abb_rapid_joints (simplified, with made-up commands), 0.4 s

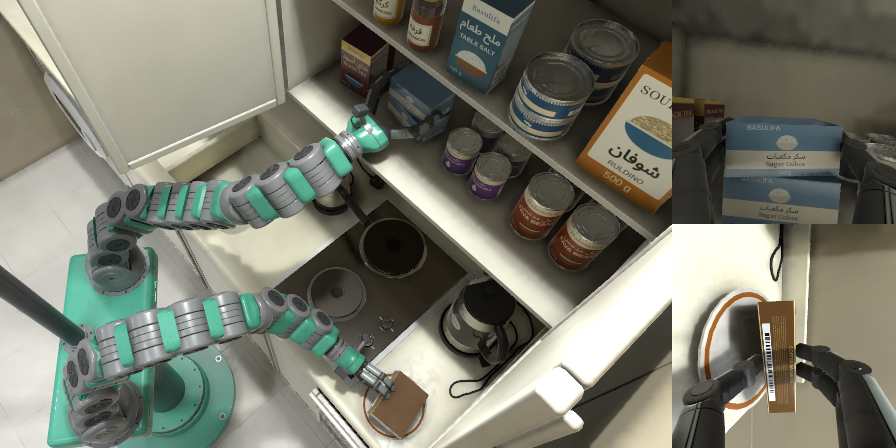R joints -22 12 10 27 66 -21 -43, 780 -281 75, 68 -64 -35, 26 -24 94, 30, tips 0 -29 146, 12 19 146, -12 19 146. L joints 9 18 -17 -4 -57 21 139, 856 142 673, 85 46 24, 47 -88 1, 106, tips 0 63 145, 12 -60 147, -12 -60 147. Camera 600 -548 1437, 8 49 -87, 99 -13 1
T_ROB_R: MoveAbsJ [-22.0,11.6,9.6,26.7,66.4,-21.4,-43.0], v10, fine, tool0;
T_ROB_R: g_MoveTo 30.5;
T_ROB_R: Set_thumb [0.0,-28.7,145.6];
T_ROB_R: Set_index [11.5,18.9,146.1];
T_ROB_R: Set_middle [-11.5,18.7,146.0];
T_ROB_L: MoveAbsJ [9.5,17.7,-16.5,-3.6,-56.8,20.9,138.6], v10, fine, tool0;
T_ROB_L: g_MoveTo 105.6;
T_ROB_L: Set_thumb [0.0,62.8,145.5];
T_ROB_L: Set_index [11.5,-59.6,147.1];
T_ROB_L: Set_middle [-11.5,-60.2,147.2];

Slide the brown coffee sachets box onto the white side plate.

T_ROB_R: MoveAbsJ [-22.5,11.1,12.3,25.0,73.6,-19.2,-55.6], v30, fine, tool0;
T_ROB_R: g_MoveTo 36.5;
T_ROB_R: Set_thumb [0.0,-30.8,144.8];
T_ROB_R: Set_index [11.5,23.0,146.2];
T_ROB_R: Set_middle [-11.5,22.1,146.2];
T_ROB_L: MoveAbsJ [8.4,17.7,-16.0,-3.5,-57.0,20.9,138.9], v20, fine, tool0;
T_ROB_L: g_MoveTo 111.2;
T_ROB_L: Set_thumb [0.0,65.7,146.3];
T_ROB_L: Set_index [11.5,-62.5,147.1];
T_ROB_L: Set_middle [-11.5,-63.2,147.2];
